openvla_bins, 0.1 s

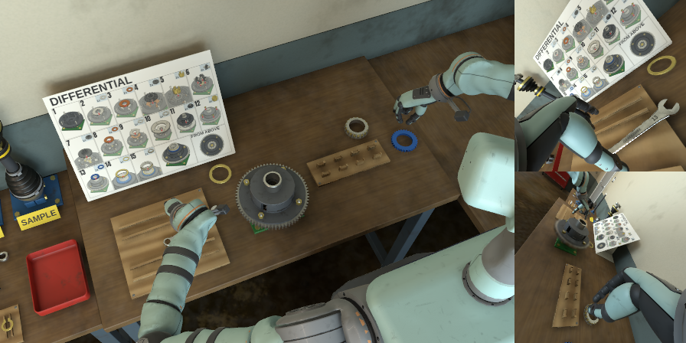R 359 -124 1216, 1 52 85, -97 -19 13, 0, tips 12 30 105, 13 48 106, 5 37 63. L -189 121 1228, -1 50 86, 68 64 -36, 60, tips 13 10 103, 13 -88 104, 5 -36 64. Base. Camera 1180, -1 -52 -85

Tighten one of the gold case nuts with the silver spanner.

128 128 128 128 128 128 0 128 128 128 128 128 128 128 128 128 128 128 128 128 128 128 189 128 128 128 128 128 128 128 128 128 128 128 128
